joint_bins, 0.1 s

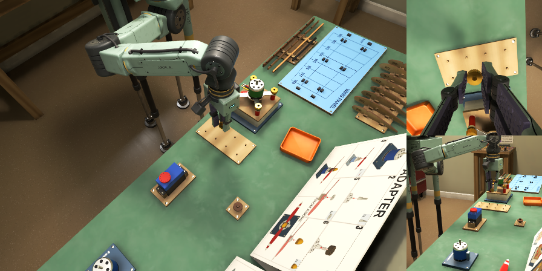R joints 61 106 -73 93 108 -105 -55, 719 -105 979, 0 0 -100, -100 -3 0, 20. Torso joints 591. Camera 1095 -364 1648, -47 24 -85, 56 83 -8

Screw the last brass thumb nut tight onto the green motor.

128 130 129 130 131 128 98 31 128
